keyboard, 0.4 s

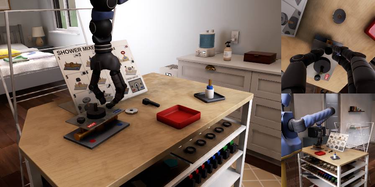R -131 317 845, 2 100 -1, 95 -2 -31, 25, tips 0 -24 177, 15 24 178, -15 23 178. Camera 420, -1 33 94, 100 4 0

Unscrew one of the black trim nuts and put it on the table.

> d1 w1 e43 x1
